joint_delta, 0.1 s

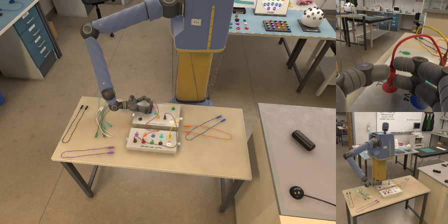R joints 65 73 -107 95 -27 69 112, 527 -359 71, -20 97 -14, 98 21 2, 3, tips 0 -14 159, 15 11 160, -15 12 162. Torso joints 726. Base. Camera 1591 -227 1249, -64 -1 -77, -1 100 0

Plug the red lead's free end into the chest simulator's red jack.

R496496498492502502495497t500523483i500482488m500477484 B500500500
